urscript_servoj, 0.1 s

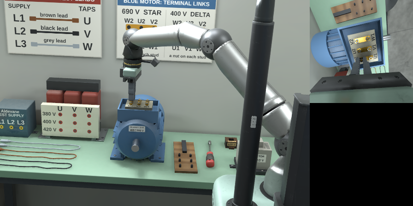R joints -52 45 0 57 1 77 -31, 441 519 242, 0 0 -100, -99 12 0, 9. Torso joints 514. Camera -1182 352 800, 94 5 -34, 6 -100 4
servoj([-0.9146, 0.7859, -0.0064, 1.0024, 0.0089, 1.3509, -0.5472])
rq_move(234)
set_torso([0.514])

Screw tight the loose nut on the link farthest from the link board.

servoj([-0.9616, 0.7861, -0.1012, 1.0051, 0.0760, 1.3495, -0.0758])
rq_move(255)
